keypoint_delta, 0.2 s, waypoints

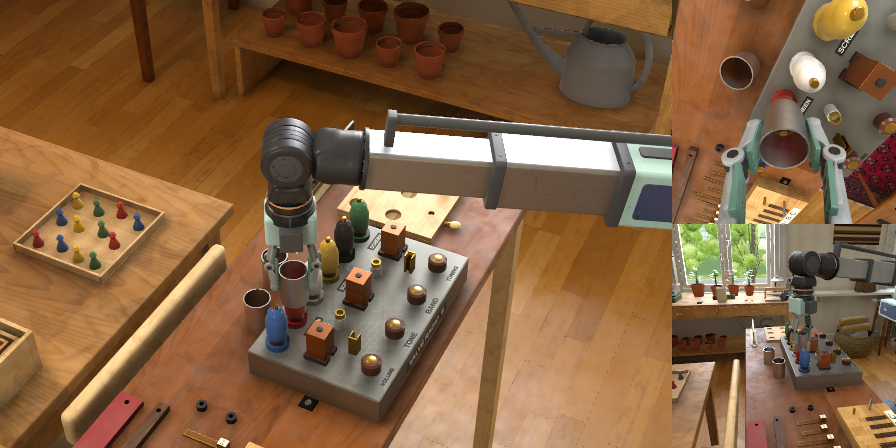R -74 1066 1120, 0 100 0, 100 0 4, 41. Base. Camera 1204, -1 65 76, 100 1 0

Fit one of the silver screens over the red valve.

R500531500507500500493500500
